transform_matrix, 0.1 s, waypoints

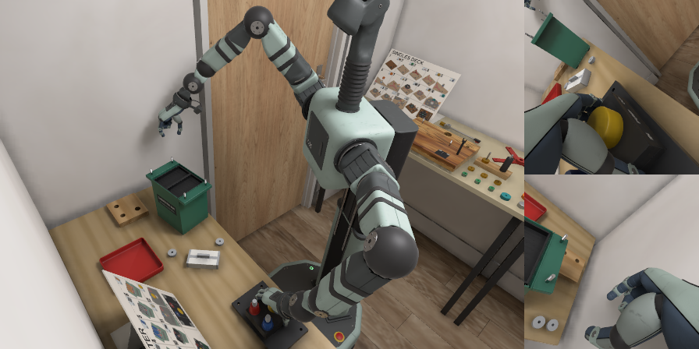R 555 -292 262, -1 0 -100, 100 8 -1, 27, tips 13 12 104, 13 66 105, 5 37 62, -8 34 55. L 317 322 40, 0 0 -100, -44 90 0, 81, tips 11 7 103, 18 -93 100, 4 -92 105, -10 -92 101. Base. Camera 522 793 974, -21 -73 -65, -97 23 6
right matrix: -0.077 0.997 -0.006 0.555 0.997 0.077 -0.004 -0.292 -0.004 -0.007 -1.000 0.262; gripper: 0.027; thumb: 0.013 0.012 0.104; index: 0.013 0.066 0.105; middle: 0.005 0.037 0.062; ring: -0.008 0.034 0.055
left matrix: -0.897 -0.441 -0.001 0.317 -0.441 0.897 -0.004 0.322 0.003 -0.003 -1.000 0.040; gripper: 0.081; thumb: 0.011 0.007 0.103; index: 0.018 -0.093 0.100; middle: 0.004 -0.092 0.105; ring: -0.010 -0.092 0.101
base: 0.000 0.000 0.000

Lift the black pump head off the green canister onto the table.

right matrix: -0.071 0.997 -0.002 0.555 0.997 0.071 0.001 -0.293 0.001 -0.002 -1.000 0.261; gripper: 0.028; thumb: 0.013 0.011 0.104; middle: 0.005 0.036 0.062; ring: -0.009 0.033 0.056
left matrix: -0.897 -0.442 0.004 0.317 -0.442 0.897 -0.001 0.321 -0.003 -0.002 -1.000 0.032; gripper: 0.071; thumb: 0.010 -0.023 0.104; index: 0.018 -0.078 0.104; middle: 0.003 -0.075 0.106; ring: -0.010 -0.083 0.103
